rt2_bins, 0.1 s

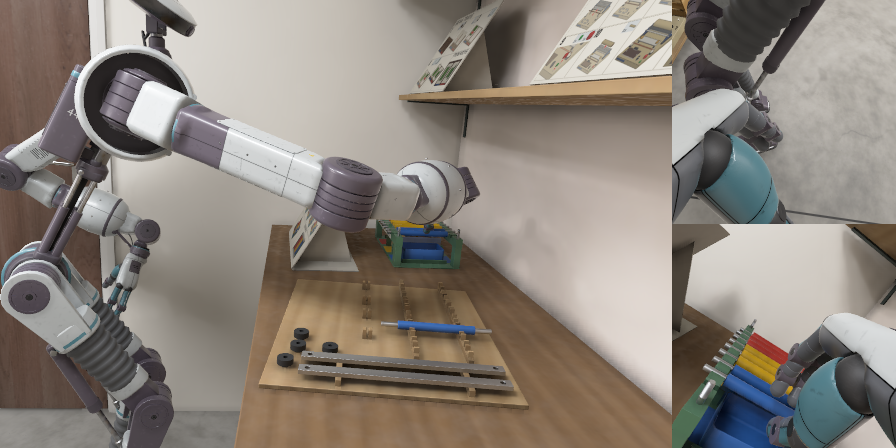R 859 -153 956, 17 43 -88, 32 83 47, 21, tips 22 37 153, 34 79 155, 9 79 155. L -4 355 619, -53 33 -78, -1 92 39, 119, tips 21 14 152, 30 -130 154, 6 -130 154. Base. Camera -14 -1360 1280, 42 88 -23, 91 -42 6

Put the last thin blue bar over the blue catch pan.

0 118 111 127 125 129 127 209 128 128 128 128 128 128 128 128 128 128 128 128 128 128 128 0 128 128 128 128 128 128 128 128 128 128 128 128
